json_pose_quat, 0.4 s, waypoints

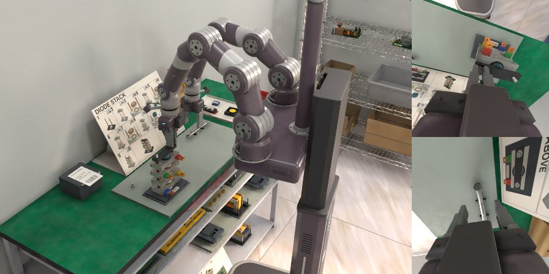R 475 -256 77, 0 0 -100, 98 -19 0, 63. L 405 93 211, -1 1 -100, 7 100 0, 12. Base. Camera -354 1568 1324, 32 -77 -55, -92 -39 0
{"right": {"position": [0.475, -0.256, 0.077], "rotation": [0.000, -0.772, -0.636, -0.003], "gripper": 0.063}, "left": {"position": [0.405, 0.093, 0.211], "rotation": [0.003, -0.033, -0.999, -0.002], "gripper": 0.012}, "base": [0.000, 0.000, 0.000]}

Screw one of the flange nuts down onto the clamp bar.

{"left": {"position": [0.406, 0.094, 0.210], "rotation": [0.003, -0.033, -0.999, -0.003], "gripper": 0.025}}
